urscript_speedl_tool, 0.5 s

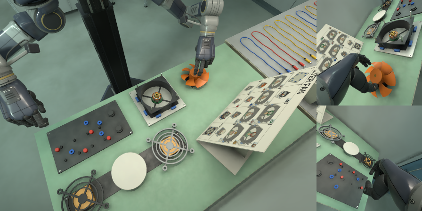R -352 474 211, 0 100 0, 51 0 -86, 10, tips 17 29 107, 17 65 108, 6 43 74, -10 40 66, -21 40 59. L 178 591 519, 0 100 0, 10 0 99, 64, tips 15 -7 124, 24 -86 125, 6 -86 125, -10 -41 66, -22 -39 60. Base. Camera 680, 0 88 47, 100 0 0

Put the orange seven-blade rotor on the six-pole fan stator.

speedl(in_tool([0.000, 0.000, 0.000, 0.00, 0.00, 0.00]), a=5) # right
rq_move(227) # right
set_thumb([0.000, 0.000, 0.000]) # right
set_index([0.000, 0.000, 0.000]) # right
set_middle([0.000, 0.000, 0.000]) # right
set_ring([0.000, 0.000, 0.000]) # right
set_little([0.000, 0.000, 0.000]) # right
speedl(in_tool([-0.003, -0.002, 0.044, 0.00, 0.02, 0.38]), a=5) # left
rq_move(85) # left
set_thumb([0.000, 0.000, 0.000]) # left
set_index([0.000, 0.000, 0.000]) # left
set_middle([0.000, 0.000, 0.000]) # left
set_ring([0.000, 0.000, 0.000]) # left
set_little([0.000, 0.000, 0.000]) # left
set_base([0.000, 0.000, 0.000])
